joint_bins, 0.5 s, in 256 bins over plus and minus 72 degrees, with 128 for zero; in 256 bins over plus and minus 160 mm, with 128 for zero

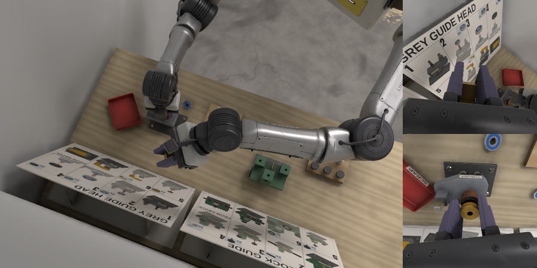R joints 49 9 -33 72 -147 111 172, 619 -136 108, 0 0 -100, -61 79 0, 27. L joints 80 19 -71 73 -126 49 27, 750 25 321, 72 -42 -56, -51 -86 0, 22. Torso joints 484. Camera 859 267 1237, -22 -23 -95, -71 71 0

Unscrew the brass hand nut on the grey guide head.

135 137 109 128 147 120 90 0 128 128 128 128 128 128 128 1 128
